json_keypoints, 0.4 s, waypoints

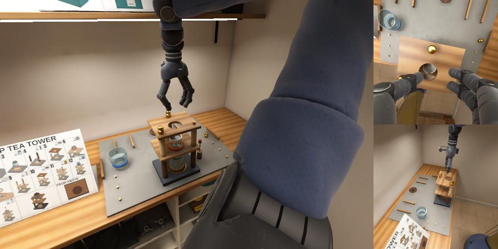R 437 -638 1176, -2 -1 -100, -46 -89 2, 50, tips 0 -37 177, 15 35 178, -15 36 178. Base. Head -62 32. Camera 94 -87 1483, 40 -75 -53, -88 -47 0
{"arm": {"points": [438.7, -637.4, 1295.6, 452.7, -607.1, 1175.0, 420.6, -669.6, 1176.1], "thumb": [0.0, -37.1, 176.6], "index": [15.2, 35.4, 177.6], "middle": [-15.2, 35.9, 177.5]}, "base": [0.0, 0.0, 0.000], "head": [-1.083, 0.557]}

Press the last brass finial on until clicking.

{"arm": {"points": [428.7, -741.8, 1263.5, 454.0, -721.3, 1142.8, 398.5, -764.7, 1144.3], "thumb": [0.0, -36.8, 175.9], "index": [15.2, 35.7, 177.6], "middle": [-15.2, 36.6, 177.5]}, "base": [0.0, 0.1, 0.000], "head": [-1.080, 0.558]}
